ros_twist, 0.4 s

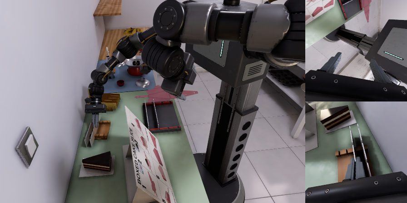R 634 -287 48, 31 64 -71, 90 -44 0, 2. L 376 202 507, -61 -35 -71, -61 -35 70, 80. Base. Camera 714 663 851, -34 -73 -59, -90 44 -3

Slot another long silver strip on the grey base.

right_twist: {linear: {x: 0.000, y: 0.000, z: 0.040}, angular: {x: 0.00, y: 0.00, z: 0.00}}
right_gripper: {position: 0.000}
left_twist: {linear: {x: 0.000, y: 0.000, z: 0.000}, angular: {x: 0.00, y: 0.00, z: 0.00}}
left_gripper: {position: 0.080}
cmd_vel: {linear: {x: 0.000, y: 0.000}, angular: {z: 0.000}}
